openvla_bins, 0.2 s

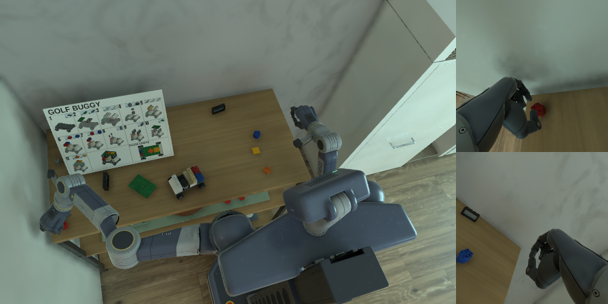R 273 -143 1373, -21 -3 98, -28 -96 -9, 0, tips 18 40 106, 20 51 108, 7 44 67, -10 42 60, -22 40 55. L -614 259 1201, -8 47 88, 72 -58 38, 11, tips 18 -29 106, 18 -65 107, 6 -44 74, -10 -40 66, -21 -39 59. Base. Camera 1268, 9 -47 -88

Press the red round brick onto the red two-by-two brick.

128 128 128 128 128 128 0 128 128 128 128 128 128 128 128 128 128 128 128 128 128 128 128 128 128 128 128 128 28 128 128 128 128 128 128 128 128 128 128 128 128 128 128 128 128 128 128
